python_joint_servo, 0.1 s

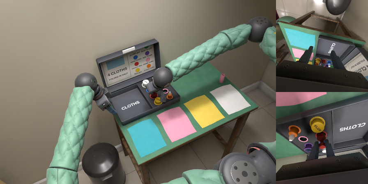R joints 101 0 -98 100 71 -81 97, 666 309 81, 47 6 -88, -13 99 0, 21. L joints 103 91 -92 114 112 -90 -57, 579 553 155, 4 -34 -94, 99 12 0, 59. Torso joints 465. Camera -104 559 959, 66 -14 -73, -30 -95 -9
right.servo_j([1.765, -0.007, -1.719, 1.750, 1.235, -1.422, 1.685])
right.gripper.move(0.021)
left.servo_j([1.806, 1.582, -1.597, 1.995, 1.946, -1.571, -1.002])
left.gripper.move(0.059)
torso.move(0.465)

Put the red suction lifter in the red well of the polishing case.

right.servo_j([1.762, -0.009, -1.721, 1.749, 1.232, -1.421, 1.687])
right.gripper.move(0.017)
